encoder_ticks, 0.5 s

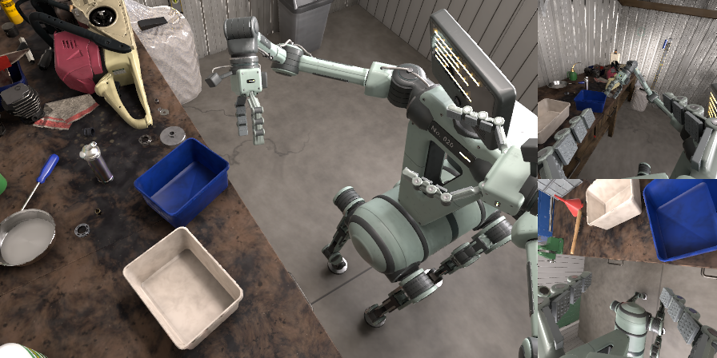R joints 81 54 -37 93 -75 102 55, 558 -233 185, 24 57 -79, -9 -79 -60, 116. L joints 83 44 -14 116 -67 75 34, 395 78 402, 26 -95 -18, -87 -31 39, 116. Torso joints 273. Camera 825 297 880, -29 -49 -82, -86 51 1
2972,2663,1629,3110,1197,3206,2673,116,2989,2545,1892,3363,1290,2904,2430,116,273

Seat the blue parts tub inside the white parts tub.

3163,2583,1323,3079,1130,3225,2890,116,2988,2545,1893,3364,1290,2904,2430,116,273
